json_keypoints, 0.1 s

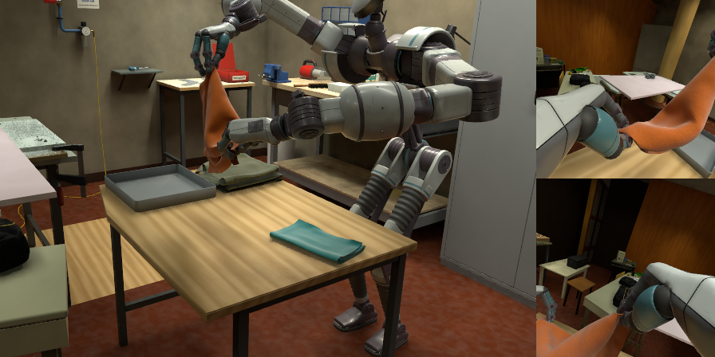R 808 -2 1205, 32 28 -91, 94 5 34, 0, tips 19 51 153, 31 61 155, 5 64 156. L 841 216 1011, -10 -71 -70, -93 31 -18, 0, tips 22 -52 151, 28 -71 154, 6 -67 153. Base. Camera 1519 1389 1372, -53 -79 -31, -83 55 3
{"right": {"points": [769.5, -35.7, 1313.7, 798.2, -2.6, 1201.5, 816.9, -1.7, 1208.3], "thumb": [18.7, 50.8, 153.3], "index": [30.9, 61.4, 154.6], "middle": [4.8, 63.7, 155.7]}, "left": {"points": [852.8, 301.4, 1094.2, 831.3, 219.2, 1008.8, 850.0, 213.0, 1012.5], "thumb": [22.4, -51.6, 151.0], "index": [27.9, -71.3, 153.9], "middle": [6.1, -67.3, 152.6]}, "base": [0.0, 0.0, 0.000]}

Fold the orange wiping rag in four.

{"right": {"points": [769.5, -35.6, 1313.7, 798.2, -2.6, 1201.5, 816.9, -1.7, 1208.4], "thumb": [25.4, 83.4, 139.0], "index": [28.1, 39.6, 144.5], "middle": [6.7, 50.6, 149.0]}, "left": {"thumb": [25.1, -75.0, 140.8], "index": [28.8, -52.5, 145.8], "middle": [6.0, -61.9, 149.6]}}
